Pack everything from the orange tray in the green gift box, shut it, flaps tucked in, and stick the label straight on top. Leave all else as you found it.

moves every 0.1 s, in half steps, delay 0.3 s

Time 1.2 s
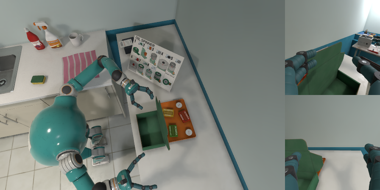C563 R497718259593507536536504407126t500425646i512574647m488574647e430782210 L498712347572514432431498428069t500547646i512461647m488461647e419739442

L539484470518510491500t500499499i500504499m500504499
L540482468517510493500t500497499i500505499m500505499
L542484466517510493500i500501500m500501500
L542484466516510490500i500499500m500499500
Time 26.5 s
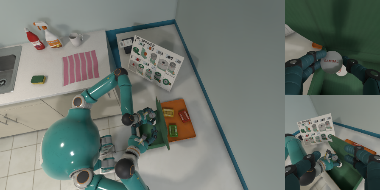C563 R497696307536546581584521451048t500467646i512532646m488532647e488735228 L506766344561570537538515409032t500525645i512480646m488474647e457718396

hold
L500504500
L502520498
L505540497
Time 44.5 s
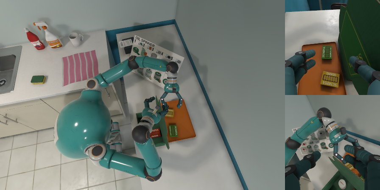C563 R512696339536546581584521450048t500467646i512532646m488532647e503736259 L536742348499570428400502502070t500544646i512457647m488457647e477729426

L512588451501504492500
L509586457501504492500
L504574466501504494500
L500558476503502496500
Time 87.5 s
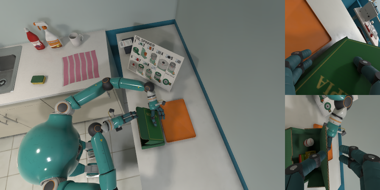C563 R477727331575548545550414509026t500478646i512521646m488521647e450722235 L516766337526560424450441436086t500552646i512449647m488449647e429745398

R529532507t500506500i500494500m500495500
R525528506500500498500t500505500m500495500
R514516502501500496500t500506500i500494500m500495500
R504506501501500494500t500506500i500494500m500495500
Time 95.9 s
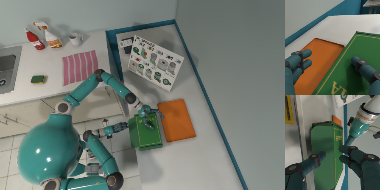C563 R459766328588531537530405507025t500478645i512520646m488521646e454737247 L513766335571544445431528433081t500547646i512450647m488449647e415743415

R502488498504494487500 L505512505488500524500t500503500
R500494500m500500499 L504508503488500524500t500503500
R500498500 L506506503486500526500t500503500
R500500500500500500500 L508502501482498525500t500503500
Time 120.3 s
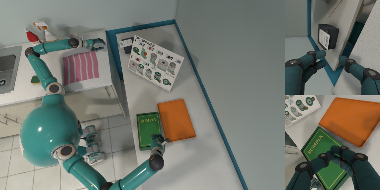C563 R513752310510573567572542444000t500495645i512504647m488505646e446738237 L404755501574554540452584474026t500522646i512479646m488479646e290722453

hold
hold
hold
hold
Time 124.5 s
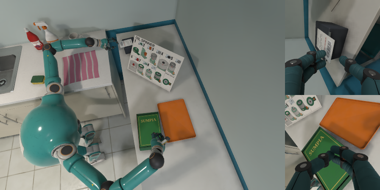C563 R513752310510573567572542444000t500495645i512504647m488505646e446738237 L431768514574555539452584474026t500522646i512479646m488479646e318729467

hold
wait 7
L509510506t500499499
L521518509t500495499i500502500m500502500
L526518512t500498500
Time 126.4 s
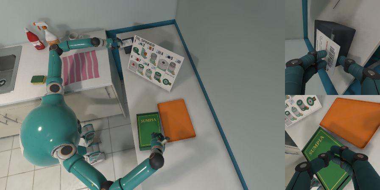C563 R513752310510573567572542444000t500495645i512504647m488505646e446738237 L439772518574554540452584474023t500520645i512481646m488481646e326733469

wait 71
Lt500496500i500504500m500504500
hold
Lt500496500i500504500m500504500
Lt500496500i500504500m500504500
Lt500496500i500504500m500504500
Lt500496500i500504500m500504500
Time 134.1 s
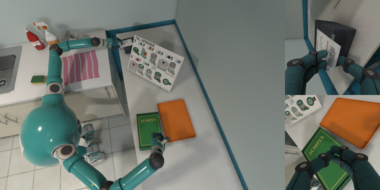C563 R513752309510573567572542444000t500495645i512504647m488505646e446738237 L439772518574554540452584474017t500517645i512484646m488484646e326733469

Lt500496500i500504500m500505500
Lt500496500i500504500m500504500
Lt500496500i500504500m500505500
Lt500496500i500504500m500505500
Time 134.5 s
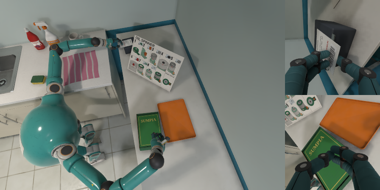C563 R513752309510573567572542444000t500495645i512504647m488505646e446738237 L439772518574554540452584474008t500513645i512488646m488488646e326733469

Lt500496500i500505500m500499500
Lt500499500i500502500m500501500
Lt500497498i500502499m500504498
Lt500494496i500504497m500507497
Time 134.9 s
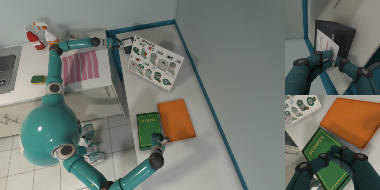C563 R513752309510573567572542444000t500495645i512504647m488505646e446738237 L439772518574554540452584474001t500510646i512491647m488492647e326733469

Lt500491496i500506497m500508497
hold
L500494500t500493497
L500478500
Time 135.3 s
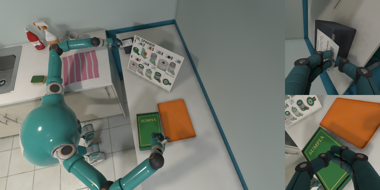C563 R513752309510573567572542444000t500495645i512504647m488505646e446738237 L439772518574554540452584474000t500509645i512492646m488492646e326733469

L500458500
L496440499t500493497m500508497
L495430495500498502500
L492428489499498504500i500505498m500506498
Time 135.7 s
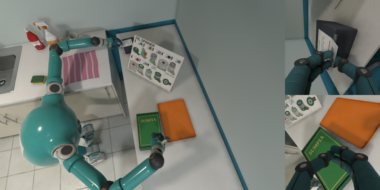C563 R513752310510573567572542444000t500495645i512504647m488505646e446738237 L440769518574554540452584474000t500508645i512493646m488492647e326732469

L486430471501498506500
L475438443503498507500
L469452420505500507500
L473464406505504507500
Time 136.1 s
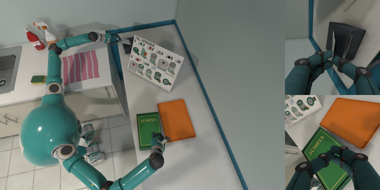C563 R513752310510573567572542444000t500495645i512504647m488505646e446738237 L438754516572556540450583474000t500507644i512493646m488494646e325730468

L482474400503506507500
L491482397501506504500
L495486396502506502500
L501488393502508502500
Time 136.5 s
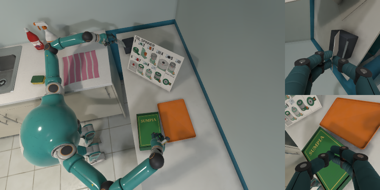C563 R513752309510573567572542444000t500495645i512504647m488505646e446738237 L432744498570558542446581477000t500507644i512493646m488494646e318727466

L507492394502508502500
L514496393502508502500
L517498395502508502500e550494506
L519498394500506502500
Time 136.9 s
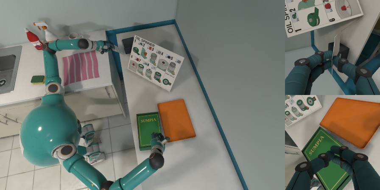C563 R513752309510573567572542444000t500495645i512504647m488505646e446738237 L431741474571559539444580481000t500507644i512493646m488494646e320726466

L521498396502506500500
L525504397502506502500
L527502397500506500500
L529504397500506500500e596486483
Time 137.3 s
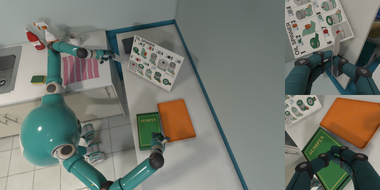C563 R513752309510573567572542444000t500495645i512504647m488505646e446738237 L434740451572559536442580485000t500507644i512493646m488494646e333725468

L531504398502506500500e602484474
L533504398502506500500e605488467
L535508400500506500500e602490458
L539508399500506500500e600484447
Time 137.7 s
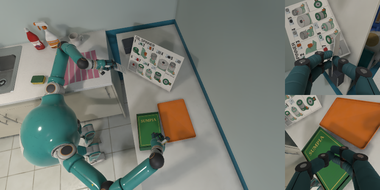C563 R513752310510573567572542444000t500495645i512504647m488505646e446738237 L440741428573559534441580489000t500507644i512493646m488494646e355723464

L539508401500506500500
L538508403502506498500
L540510403
L542510404500504500500
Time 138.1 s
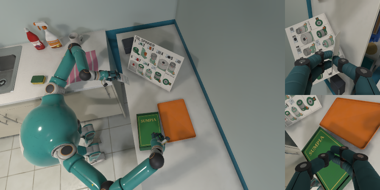C563 R513752310510573567572542444000t500495645i512504647m488505646e446738237 L448742406575559531440580492000t500507644i512493646m488494646e377720453

L544512402500506500500
L544510404500504498500
L544512404500504498500
L546512404500504498500
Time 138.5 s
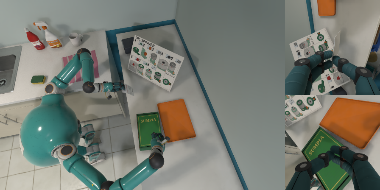C563 R513752309510573567572542444000t500495645i512504647m488505646e446738237 L457744384576559529440580494000t500507644i512493646m488494646e395719436

L548512407500504498500
L550514407500504498500
L550514407501504496500
L550514407
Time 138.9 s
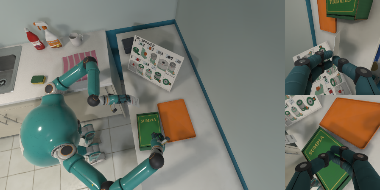C563 R513752309510573567572542444000t500495645i512504647m488505646e446738237 L468747363577558528441581496000t500507644i512493646m488494646e406719416

L552514407499502496500
L551516409
L548518415499500496500
L542526428497498493500
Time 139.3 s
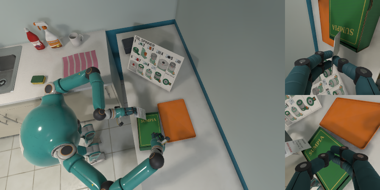C563 R513752310510573567572542444000t500495645i512504647m488505646e446738237 L479750342578556527442582498000t500507644i512493646m488494646e411721395

L531534448497496493500
L516540474
L505544493
L502542500t500495498m500506497
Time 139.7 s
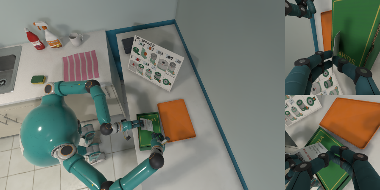C563 R513752309510573567572542444000t500495645i512504647m488505646e446738237 L488755325580554527445583496000t500507644i512493646m488494646e411726375

L500536500
L500518500
hold
hold
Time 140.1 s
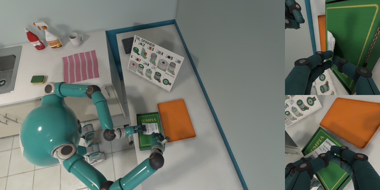C563 R513752310510573567572542444000t500495645i512504647m488505646e446738237 L490764323580553528446584495000t500507645i512493646m488494646e412731374

L500500500
hold
hold
hold
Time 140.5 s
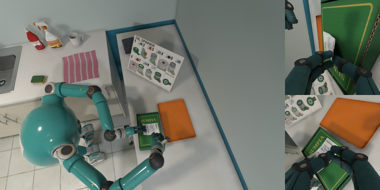C563 R513752309510573567572542444000t500495645i512504647m488505646e446738237 L490766323580553528446584495000t500507645i512493646m488494646e412731374

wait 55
Li500506497
hold
hold
hold
hold
hold
hold
hold
hold
hold
hold
hold
hold
hold
hold
R500502502
R499512518 L500500502500502500500
R496524534 L499500506500506500500
R495530544500502500500 L499500506500506500500
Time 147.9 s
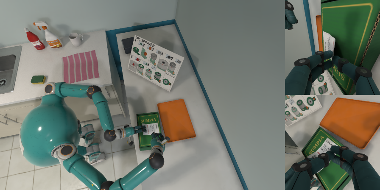C563 R513752310510573567572542444000t500495645i512504647m488505646e446738237 L490766323580553528446584495000t500507645i512494646m488494646e412731374

R496532548 L501500506500504500500
R496534550 L500500502
R496534548 L500500502500502500500
R496536538500502500500
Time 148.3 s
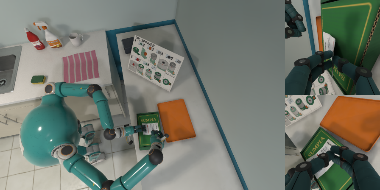C563 R512757317510573567571542444000t500495645i512504647m488505646e448740239 L490766323581553525446584497000t500507645i512493646m488494646e413731378

R498536524
R498534512
R499530504
R500524500
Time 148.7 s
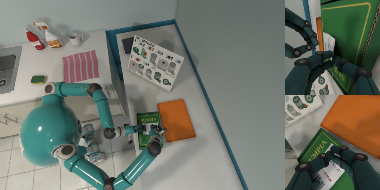C563 R511765326511573567571542443000t500495645i512504647m488505646e449744241 L490766324581553524446584498000t500507645i512493646m488495646e413731378

R500522500
hold
R498518502
hold
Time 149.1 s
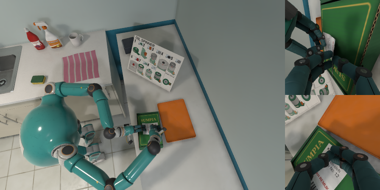C563 R512770327512573568571542443000t500495645i512504646m488502645e449745240 L490766324581553524446584498000t500507645i512493646m488494646e413731378

hold
hold
hold
Rm500503501 L504500499
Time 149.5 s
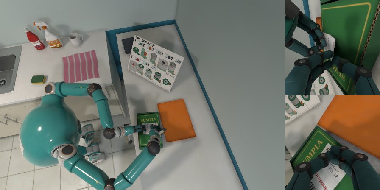C563 R512770327512573568571541443000t500495645i512504646m488501644e449746240 L490766324581553524446584498000t500507645i512494646m488494646e413731378

Rt500503498
Rt500502499m500504502
hold
Rm500504502
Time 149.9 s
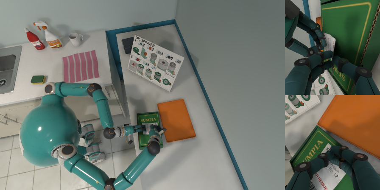C563 R512770327512573568571541443000t500495645i512504646m488501644e449746240 L490765324581553524446584497000t500507645i512494646m488494646e413731378

Lt500496498i500504498m500504498
Lt500499499i500501499m500501499
R500516500t500502499 L500500498500498500500t500501500i500499500m500499500
R502516500 Lt500502500i500498500m500498500
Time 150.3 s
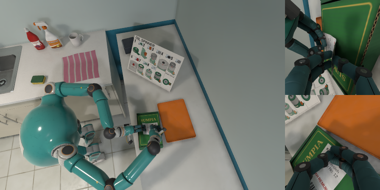C563 R512770327512573568571541443000t500494645i512504646m488501644e449746240 L490765324581553524446584498000t500507645i512494646m488494646e413731378

L500498500t500504500i500496500m500496500
Rm500505503 L498498500502500500500t500505500i500495500m500495500
R502514500 L498498500t500508500i500493500m500492500
Rt500502499m500506503 L496498499t500508501i500494501
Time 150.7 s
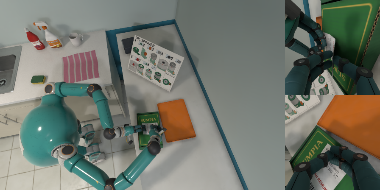C563 R512770327512573568571542443000t500494645i512503646m488500643e449746241 L490765323581553525446584497000t500509645i512492646m488492646e413731378

R502514502 L496496499t500506500
L494496499t500504500
L492498499
Rt500502499 L492498499t500500499
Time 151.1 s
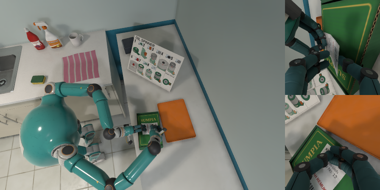C563 R512770327511573568571542443000t500493645i512503646m488499643e449746241 L489765323581553525446584498017t500519646i512485646m488485646e413730377

L492498499t500498499
Rm500508504 Lt500497499
L494498499t500497499
Rt500502499 L494498499t500496499
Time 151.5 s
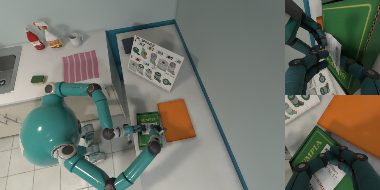C563 R512771327511573567571542443000t500493645i512503646m488499642e450746241 L488764323581553525446584498020t500521646i512485646m488484646e413730378

L494500499
Rm500509504 L494500499t500497499
Rt500502499 L494500499t500497499
hold
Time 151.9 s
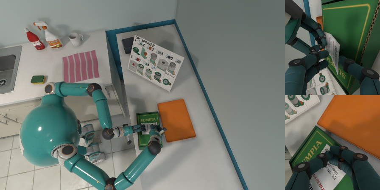C563 R512771327511573567571542443000t500493645i512503646m488499642e450746241 L488764323581553525446584498017t500519646i512485646m488484646e413730378

Rt500501499 L494498499
hold
L494500497
L494500497
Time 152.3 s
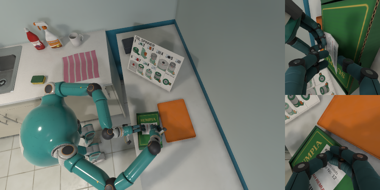C563 R512771327511573567571542443000t500492645i512503646m488499642e450746241 L487764323581553525446584498016t500517646i512485646m488484646e413730378

Rm500510504 L494500497e502508502
L494498499e502504500
hold
R502512498 L494498499
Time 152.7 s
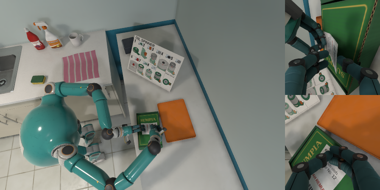C563 R512771327511573567571542443000t500492645i512503646m488499642e450746241 L487764323581553525446584498016t500517646i512485646m488484646e413730378

L496500499t500501500
R504512499
Rt500501499
hold
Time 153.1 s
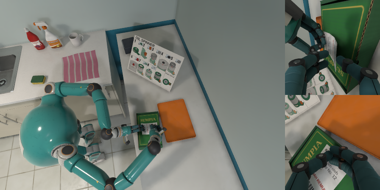C563 R512771328511573568571542443000t500492644i512503646m488499642e449746241 L486764323581553525446584498015t500516645i512485646m488484646e413730378

hold
Rt500501500 L484498499
R502508498 L465496500500498500500
R502490498 L457486515500494500500
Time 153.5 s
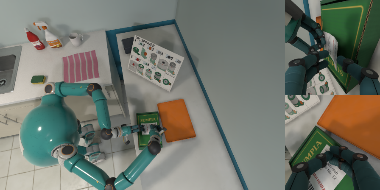C563 R512771328511573568571542443000t500492644i512502646m488499641e450746241 L486764323581553525446584498016t500517645i512485646m488484646e413730378

R496474499 L456480535500490500500
R473474502 L461474554500486500500
R449488504t500503498i500497499m500499500e479480468 L463468563500484500500e490458539
R449508504t500506497i500495498m500495498 L465466565500482502500e484448538
